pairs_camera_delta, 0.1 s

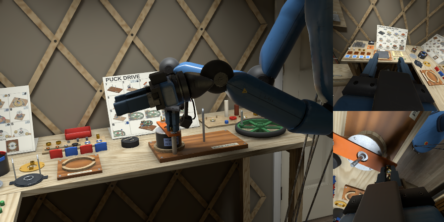R 25 63 1329, 6 96 26, 81 10 -57, 16. L -101 -14 795, -96 28 -2, -10 -25 96, 56. Base. Camera 531, -7 -96 -26

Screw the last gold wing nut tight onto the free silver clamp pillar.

R: position x=+1 y=+1 z=+0 rotation rx=+0.0 ry=-0.1 rz=-0.1 grip=+14 | L: position x=+0 y=+0 z=+0 | base forward=+0 left=+0 turn_left=+0.0
